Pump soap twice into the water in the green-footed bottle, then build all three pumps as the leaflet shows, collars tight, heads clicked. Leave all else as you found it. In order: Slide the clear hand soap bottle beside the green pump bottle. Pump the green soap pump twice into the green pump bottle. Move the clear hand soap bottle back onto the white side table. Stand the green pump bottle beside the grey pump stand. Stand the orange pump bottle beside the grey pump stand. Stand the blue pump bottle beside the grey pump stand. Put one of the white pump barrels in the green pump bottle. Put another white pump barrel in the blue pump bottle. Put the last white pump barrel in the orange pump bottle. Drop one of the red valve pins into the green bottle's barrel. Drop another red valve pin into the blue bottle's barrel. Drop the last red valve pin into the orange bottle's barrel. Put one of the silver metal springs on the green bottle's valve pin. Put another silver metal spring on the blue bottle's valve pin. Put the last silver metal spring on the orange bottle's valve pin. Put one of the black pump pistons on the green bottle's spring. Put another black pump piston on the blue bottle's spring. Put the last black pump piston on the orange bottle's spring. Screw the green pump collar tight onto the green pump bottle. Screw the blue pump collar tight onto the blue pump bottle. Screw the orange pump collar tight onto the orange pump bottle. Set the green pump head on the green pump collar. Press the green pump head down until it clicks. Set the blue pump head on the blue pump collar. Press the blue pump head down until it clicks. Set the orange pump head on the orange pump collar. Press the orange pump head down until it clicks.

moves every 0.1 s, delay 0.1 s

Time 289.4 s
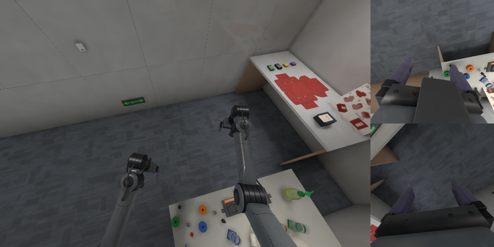C561 R563677336500600500401500515094e559632245 L446691278500600500599500485094e428648191 E510560

B502502516
hold
hold
hold
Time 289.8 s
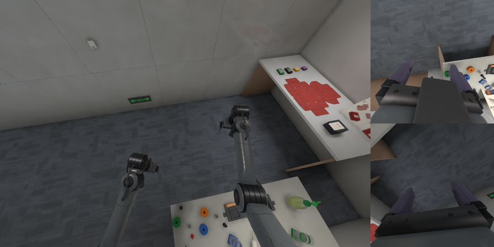C560 R568681336500600500401500517094e561636247 L450695281500600500599500483094e430652193 E510560

hold
hold
R500501500 L500501500
R500505500e500505500 L500505500e500505500
R500511500e500512500 L500511500e500512500
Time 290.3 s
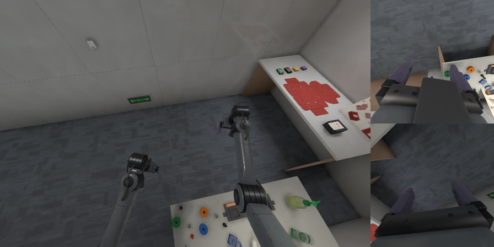C560 R568681336500600500401500517094e561636247 L450695281500600500599500483094e430652194 E510560

R500517500e500518500 L500517499e500518500
R500521500e500520500 L500521500e500520500
R500525500e500521499 L500525500e500520499
R500524500e500520499 L500524500e500520499
